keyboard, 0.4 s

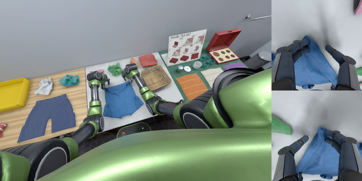R -82 814 499, 3 99 -11, 78 -9 -62, 44, tips 0 -31 145, 12 30 146, -12 30 146. L -286 814 440, 3 99 -10, 33 9 94, 44, tips 0 32 145, 12 -30 146, -12 -30 146. Base. Camera 1621, 0 90 44, 100 0 0

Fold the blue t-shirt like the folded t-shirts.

R> w1 i1 L> d1 f1 w2
